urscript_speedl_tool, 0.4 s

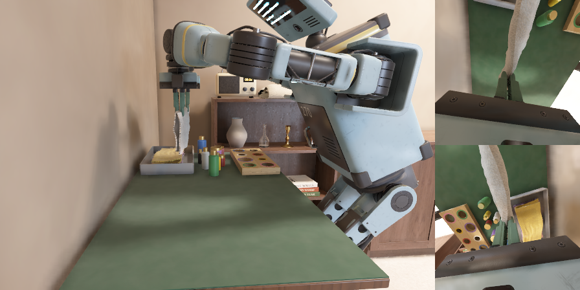R -121 79 1035, 0 100 0, -100 0 -3, 4. L -118 78 861, 0 100 0, 100 0 3, 4. Base. Camera 338, 0 21 98, 100 0 0

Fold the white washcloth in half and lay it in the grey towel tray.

speedl(in_tool([0.000, 0.000, 0.000, 0.00, 0.00, 0.00]), a=5) # right
rq_move(255) # right
speedl(in_tool([0.000, 0.000, 0.000, 0.00, 0.00, 0.00]), a=5) # left
rq_move(255) # left
set_base([0.047, -0.153, -0.044])
